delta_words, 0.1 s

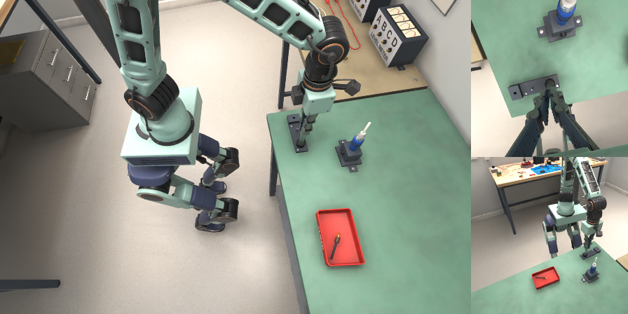R 139 593 393, 0 100 0, 12 0 -99, 6. Base. Camera 696, -9 88 46, 99 11 0

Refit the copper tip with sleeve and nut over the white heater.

R up 26 near 1 tipaway 0 close 6 B500500500
